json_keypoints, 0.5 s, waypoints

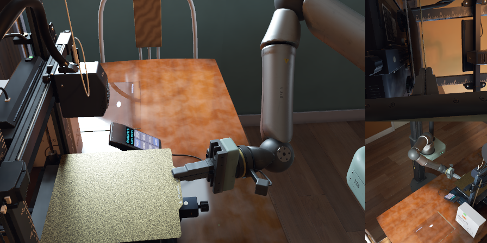R 537 -26 131, 98 21 2, -2 0 100, 1. Camera 587 505 646, -9 -81 -58, -99 10 1
{"arm": {"points": [419.2, -50.8, 129.0, 536.8, -26.1, 120.8, 536.5, -26.1, 141.5]}}

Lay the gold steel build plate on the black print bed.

{"arm": {"points": [448.1, -50.5, 111.9, 565.6, -25.5, 103.8, 565.3, -25.7, 123.8]}}
